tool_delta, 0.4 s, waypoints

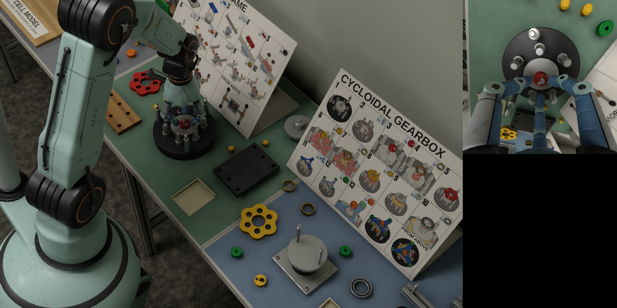R -124 1183 984, 0 100 0, 86 0 52, 32, tips 0 -24 146, 21 12 146, -21 12 146. Base. Camera 1265, 0 81 59, 100 0 0

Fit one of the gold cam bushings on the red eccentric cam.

R420533470500500502501i499500500m500500500 B500500500
